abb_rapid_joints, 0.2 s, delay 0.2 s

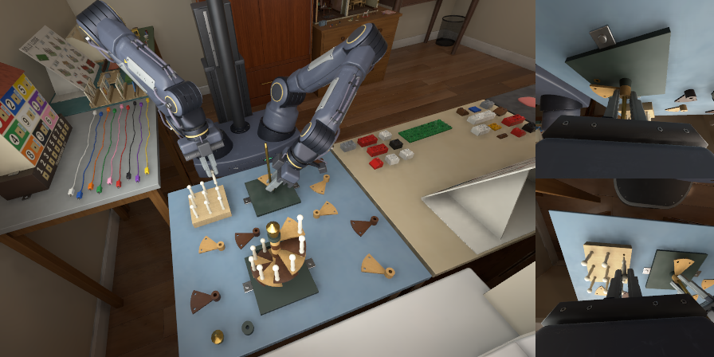R joints -11 1 11 122 -25 57 23, 351 -160 852, 17 3 -98, -17 98 0, 9. L joints 17 44 45 100 -14 55 -81, 412 0 785, -24 -55 -80, 92 -39 0, 18. Torso joints 329. Base. Camera 919 -126 1363, -67 16 -72, 32 94 -9
T_ROB_R: MoveAbsJ [-10.8,1.2,10.6,121.6,-24.9,56.9,23.3], vmax, fine, tool0;
T_ROB_R: g_MoveTo 9.4;
T_ROB_L: MoveAbsJ [17.3,44.4,45.0,99.8,-14.0,55.0,-81.2], vmax, fine, tool0;
T_ROB_L: g_MoveTo 17.6;
Set_torso [329.5];
Set_base [0.0,0.0,0.0];

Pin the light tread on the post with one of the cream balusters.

T_ROB_R: MoveAbsJ [-10.8,1.3,10.6,121.5,-24.9,56.9,23.3], vmax, fine, tool0;
T_ROB_R: g_MoveTo 0.0;
T_ROB_L: MoveAbsJ [17.4,44.6,44.9,100.0,-14.2,54.6,-81.3], vmax, fine, tool0;
T_ROB_L: g_MoveTo 31.5;
